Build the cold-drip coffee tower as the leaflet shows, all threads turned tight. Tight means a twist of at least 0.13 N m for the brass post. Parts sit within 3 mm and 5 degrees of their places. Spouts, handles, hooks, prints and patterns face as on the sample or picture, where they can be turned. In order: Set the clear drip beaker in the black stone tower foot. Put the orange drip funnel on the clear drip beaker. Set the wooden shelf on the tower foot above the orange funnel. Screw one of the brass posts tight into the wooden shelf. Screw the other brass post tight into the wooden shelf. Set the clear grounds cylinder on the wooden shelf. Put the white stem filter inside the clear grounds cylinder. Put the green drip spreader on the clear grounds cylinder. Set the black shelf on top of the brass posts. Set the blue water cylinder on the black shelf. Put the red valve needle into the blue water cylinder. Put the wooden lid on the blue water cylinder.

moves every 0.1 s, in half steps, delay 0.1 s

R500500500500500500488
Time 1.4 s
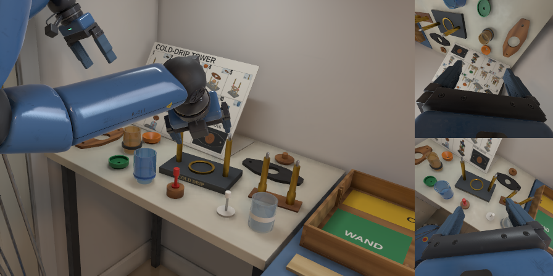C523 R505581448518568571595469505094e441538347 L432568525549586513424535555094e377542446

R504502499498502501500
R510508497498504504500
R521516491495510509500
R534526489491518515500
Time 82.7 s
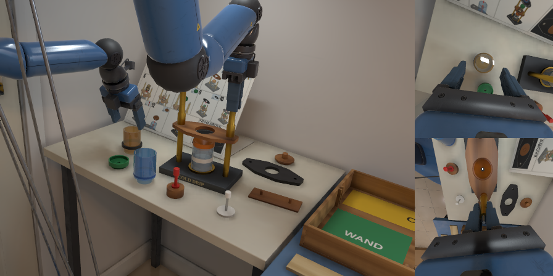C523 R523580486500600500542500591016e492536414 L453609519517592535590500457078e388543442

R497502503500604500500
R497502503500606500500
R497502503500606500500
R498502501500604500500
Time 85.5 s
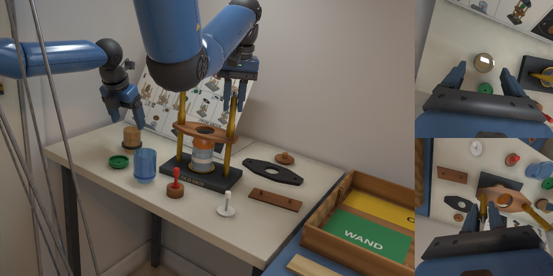C523 R523580486500600500400500492024e492536414 L453609520517592535590500457078e388543442

R500498500500394500500
R499498498500394500500
R499498498500394500500
R500500500500394500500
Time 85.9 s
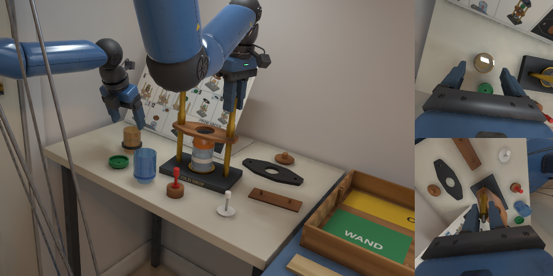C523 R523580486500600500444500417024e492536414 L453609520517592535590500457078e388543442

R500500500500394500500
R500500500500394500500
R500500500500400500500
R500498500500438500500
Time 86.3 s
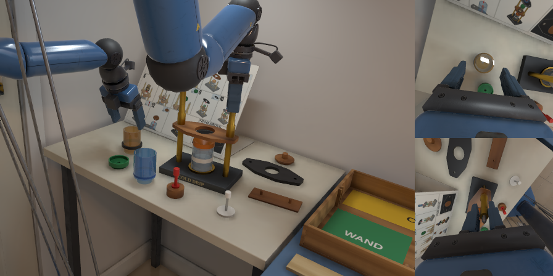C523 R523580486500600500511500401024e492536414 L453609520517592535590500457078e388543442

R502498499500478500500
hold
R500500500500500500477
hold
hold
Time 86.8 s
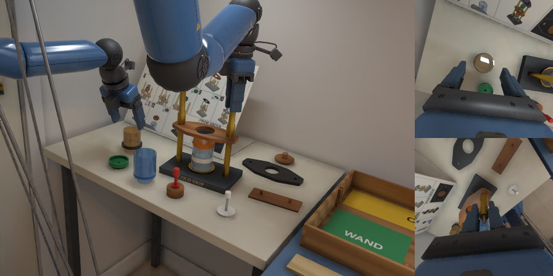C523 R523580486500600500529500404024e492536414 L453609520517592535590500457078e388543442

hold
hold
hold
hold
hold
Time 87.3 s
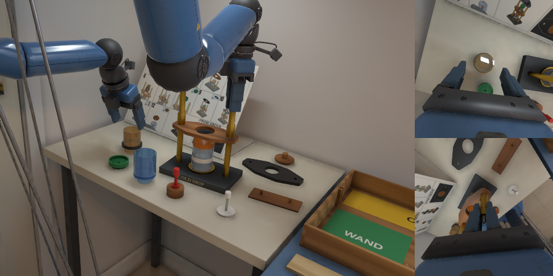C523 R523580486500600500529500404015e492536414 L453609519517592535590500457078e388543442

R498500501500546500500
R498500501500590500500
R498500501500604500500
R498500501500606500500
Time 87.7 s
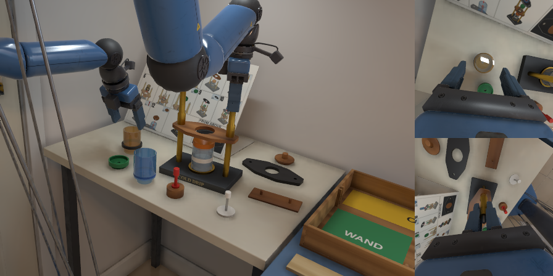C523 R523580486500600500477500403015e492536414 L453609519517592535590500457078e388543442

R498500501500606500500
R498500501500606500500
R500500500500608500500
R500500500500608500500
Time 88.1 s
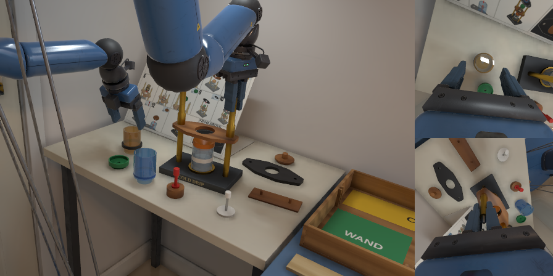C523 R523580486500600500419500441015e492536414 L453609519517592535590500457078e388543442

R498500501500606500500
R498500501500606500500
R498500501500606500500
R498500501500606500500
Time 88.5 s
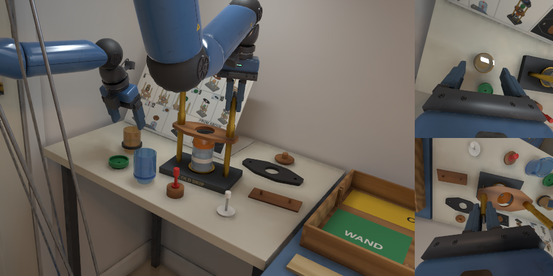C523 R523580486500600500402500517015e492536414 L453609519517592535590500457078e388543442

R498500501500606500500
R497500500500606500500
R497500500500606500500
R498500501500606500500
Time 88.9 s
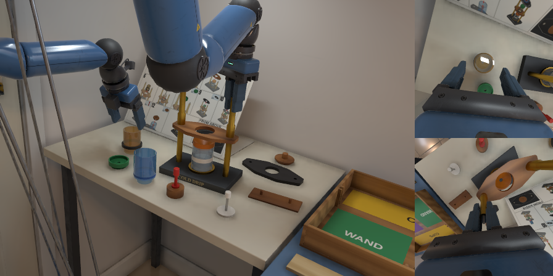C523 R523580486500600500453500588015e492536414 L453609520517592535590500457078e388543442

R497500500500606500500
R497500500500608500500
R498500501500606500500
R498500501500606500500
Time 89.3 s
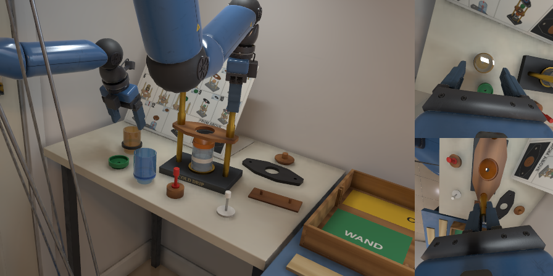C523 R523580486500600500521500598015e492536414 L453609520517592535590500457078e388543442

R498500501500606500500
R498500501500606500500
R498500501500606500500
R498500501500606500500
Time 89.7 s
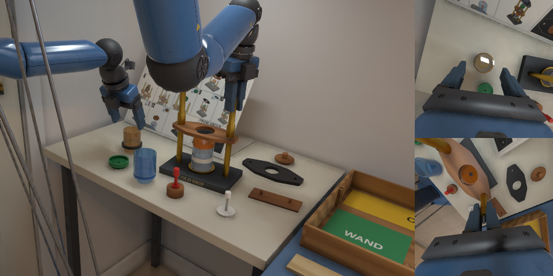C523 R523580486500600500590500544015e492536414 L453609519517592535590500457078e388543442

R498500501500606500500
R498500501500600500510
R498500501500562500508
R498500501500522500500
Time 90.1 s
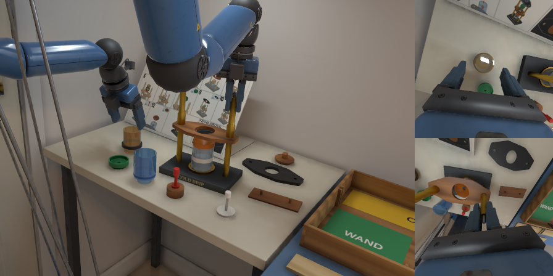C523 R523581486500600500598500479015e492536414 L453609519517592535590500457078e388543442

hold
R500500500500492500500
R500500500500454500500
R500500500500416500500
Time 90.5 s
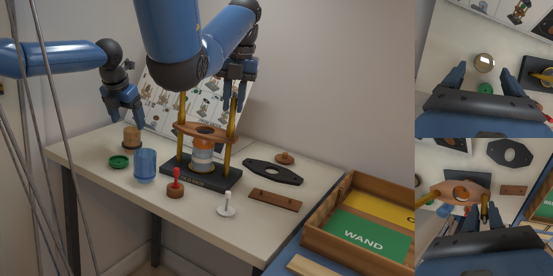C523 R523581486500600500600500492023e492536414 L453609520517592535590500457078e388543442

R499498498500398500500
R499498498500394500500
R500500500500394500500
R500500500500394500500
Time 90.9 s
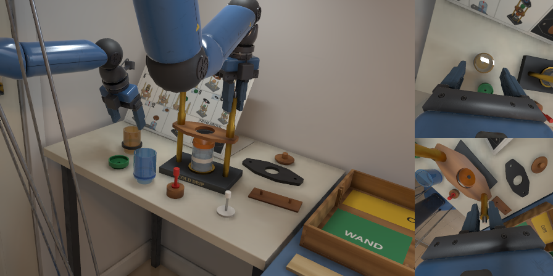C523 R523581486500600500582500557023e491536414 L453609520517592535590500457078e388543442

R500500500500394500500
R500500500500394500500
R502500499498394501500
R502498499498394501500
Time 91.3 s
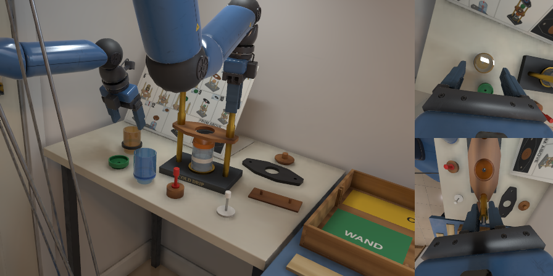C523 R523581486500600500506500600023e492536414 L453609520517592535590500457078e388543442

R500498500500394500500
R500500500500394500500
R499500498500392500500
R500498500500394500500
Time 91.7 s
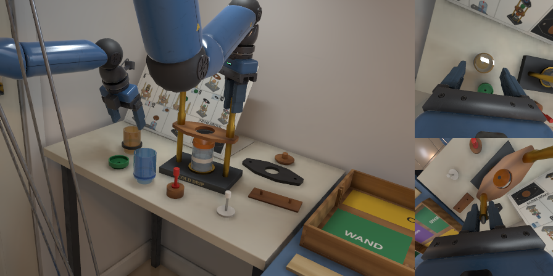C523 R523581486500600500440500580023e492536414 L453609520517592535590500457078e388543442

R500500500500394500500
R500500500500394500500
R500500500500394500500
R500500500500394500500
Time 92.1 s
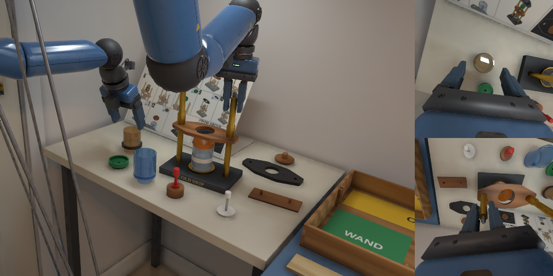C523 R523581486500600500400500502023e492536414 L453609520517592535590500457078e388543442

R500500500500394500500
R499498498500394500500
R499498498500394500500
R500500500500394500500
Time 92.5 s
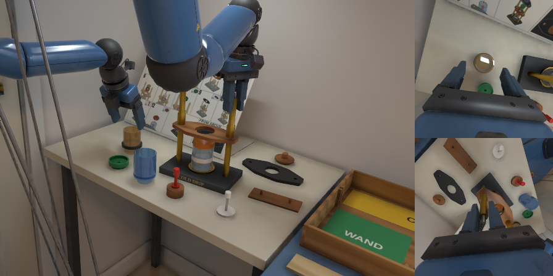C523 R523581486500600500429500430023e492536414 L453609520517592535590500457078e388543442

R500500500500394500500
R500500500500394500500
R500500500500394500500
R500498500500400500500
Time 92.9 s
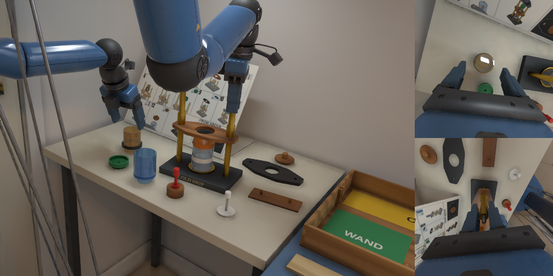C523 R523581486500600500501500400023e492536414 L453609520517592535590500457078e388543442

R500498500500438500500
R500500500500478500500
hold
R500498500500500500477
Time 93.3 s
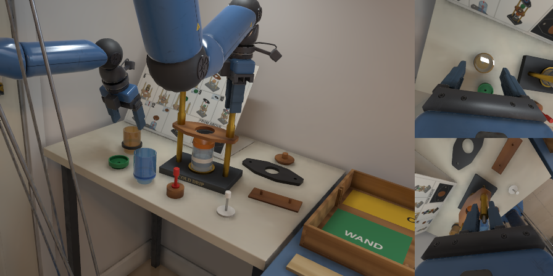C523 R523581486500600500529500404023e492536414 L453609520517592535590500457078e388543442

hold
hold
hold
hold
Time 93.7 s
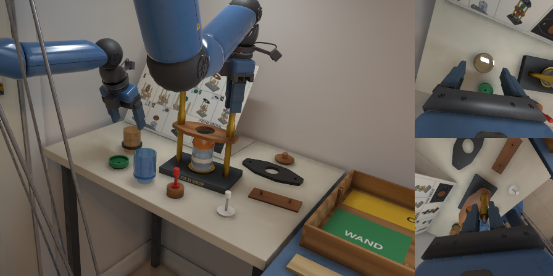C523 R523580486500600499529500404016e492536414 L453609520517592535590500457078e388543442

R498500501
hold
hold
R498500501500544500500
R498500501500590500500
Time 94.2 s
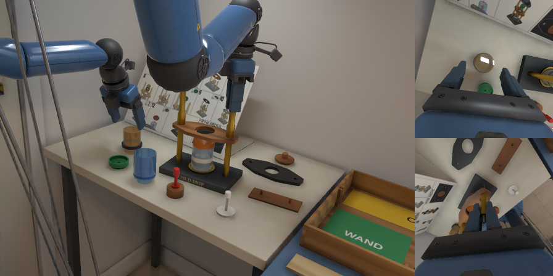C523 R523580486500600500525500403015e492536414 L453609519517592535590500457078e388543442

R498500501500606500500
R498500501500608500500
R498500501500608500500
R498500501500606500500
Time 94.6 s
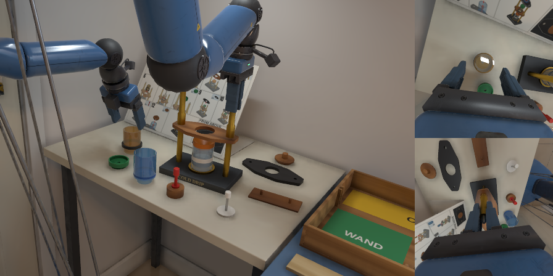C523 R523581486500600500441500420015e492536414 L453609519517592535590500457078e388543442

R498500501500608500500
R498500501499608498500
R498500501499608498500
R498500501500608500500
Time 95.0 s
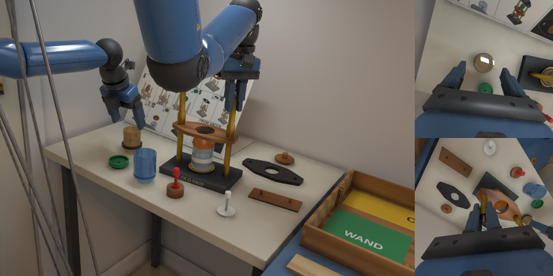C523 R523581486500600500401500487015e492536414 L453609519517592535590500457078e388543442

R498500501500606500500
R498500501500606500500
R498500501500608500500
R498500501500608500500
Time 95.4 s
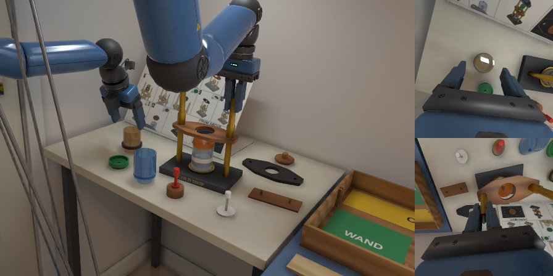C523 R523581486500600500416500554015e492536414 L453609519517592535590500457078e388543442

R498500501500606500500
R498500501500606500500
R498500501500608500500
R498500501500608500500
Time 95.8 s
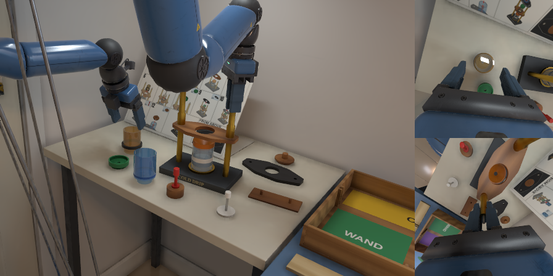C523 R523581486500600500491500600015e492536414 L453609519517592535590500457078e388543442

R498500501500606500500
R498500501500606500500
R498500501500606500500
R498500501500608500500
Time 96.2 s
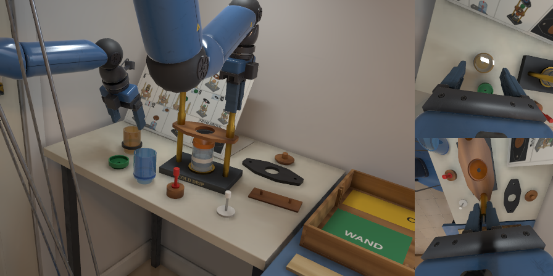C523 R523581486500600500565500576015e492536414 L453609519517592535590500457078e388543442

R498500501500608500500
R498502501500606500500
R498502501500606500500
R498502501500600500510
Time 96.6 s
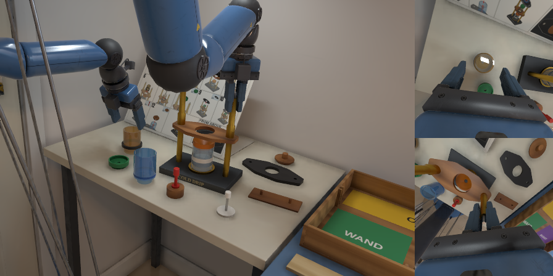C523 R523581486500600500600500506015e492536414 L453609519517592535590500457078e388543442

R498500501500564500508
hold
hold
R498500501500500500500
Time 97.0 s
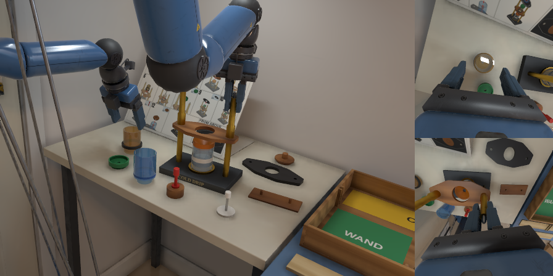C523 R523581486500600500598500478023e492536414 L453609520517592535590500457078e388543442

hold
R500500500500492500500
R502500499500456500500
R502500499500416500500
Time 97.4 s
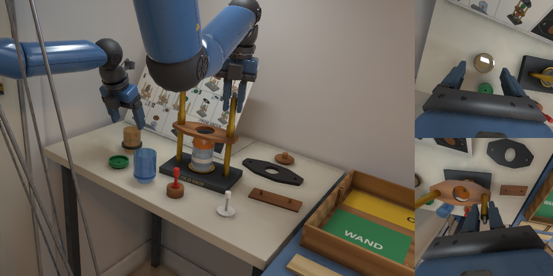C523 R523581486500600500600500492023e492536414 L453609520517592535590500457078e388543442

R499500498500396500500
R499500498500394500500
R500500500500394500500
R500498500500394500500
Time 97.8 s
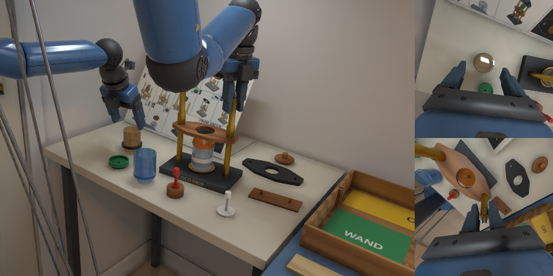C523 R523581486500600500576500565023e491536414 L453609520517592535590500457078e388543442

R500498500500394500500
R500500500500394500500
R500500500500394500500
R500500500500394500500
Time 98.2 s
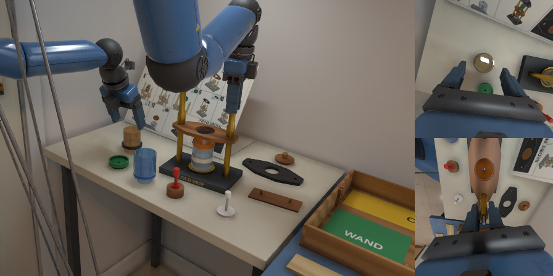C523 R523581486500600500506500600023e491536414 L453609520517592535590500457078e388543442

R500500500500394500500
R500500500500394500500
R499500498500394500500
R499498498500394500500
